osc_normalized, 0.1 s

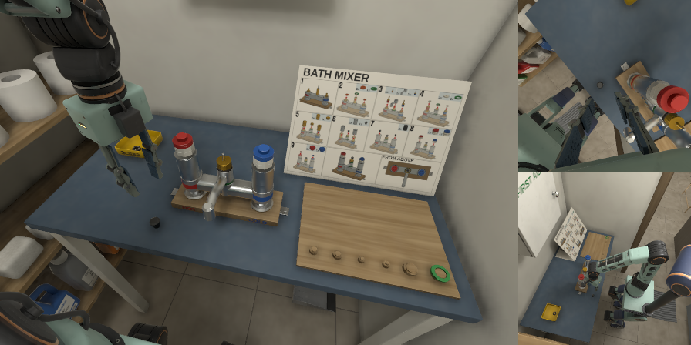R 349 71 167, 0 1 -100, 93 -37 0, 46. Base. Camera 62 -217 528, 69 12 -71, 19 -98 2

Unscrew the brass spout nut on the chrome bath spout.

[0.055, -0.076, 0.114, -0.002, -0.003, -0.171, 0.33, 0.000, 0.000, 0.000]
